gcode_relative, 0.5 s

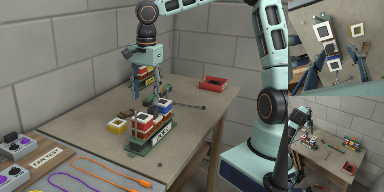R 375 243 158, 1 0 -100, 91 41 1, 71. Base. Camera -319 717 530, 76 -51 -40, -56 -83 0

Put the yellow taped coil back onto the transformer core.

G91 G1 X78.2 Y58.3 Z-41.0 A0.0 B0.0 C0.0 S76.2
